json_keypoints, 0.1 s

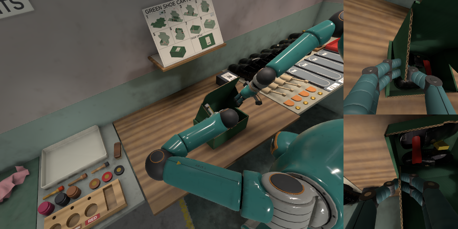R 482 -133 183, 46 -1 -89, 9 100 3, 0, tips 0 -8 144, 12 6 146, -12 6 146. L 475 81 181, 66 -20 -73, -4 -97 23, 0, tips 0 9 145, 12 -6 146, -12 -6 146. Base. Camera 26 475 824, 66 -29 -70, -52 -85 -14
{"right": {"points": [426.7, -131.3, 289.6, 481.0, -143.0, 182.8, 482.7, -123.1, 183.3], "thumb": [0.0, -7.9, 144.4], "index": [11.5, 6.0, 146.1], "middle": [-11.5, 6.2, 145.9]}, "left": {"points": [395.9, 104.3, 267.9, 474.5, 71.1, 182.9, 475.2, 90.6, 178.3], "thumb": [0.0, 8.8, 145.0], "index": [11.5, -5.6, 145.5], "middle": [-11.5, -5.5, 145.6]}, "base": [0.0, 0.0, 0.000]}

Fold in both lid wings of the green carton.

{"right": {"points": [404.5, -139.7, 267.4, 472.7, -149.2, 168.7, 472.8, -129.2, 168.8], "thumb": [0.0, 14.2, 131.5], "index": [11.5, -11.8, 136.8], "middle": [-11.5, -11.3, 136.6]}, "left": {"points": [378.8, 111.7, 243.3, 465.3, 76.6, 167.3, 467.7, 96.1, 163.6], "thumb": [0.0, -14.7, 130.8], "index": [11.5, 12.2, 135.9], "middle": [-11.5, 11.5, 137.5]}, "base": [0.1, 0.0, 0.000]}
